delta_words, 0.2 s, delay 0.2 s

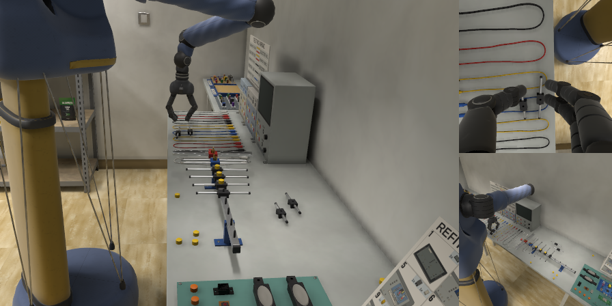R -194 561 1860, -1 100 -1, -100 -1 0, 33, tips 0 -29 176, 15 27 178, -15 27 178. Base. Camera 676, 2 37 93, 100 -6 0

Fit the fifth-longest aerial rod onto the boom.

R left 20 down 45 away 66 tipaway 1 ccw 2 close 1t500500500i500500500m500500500 B500500500
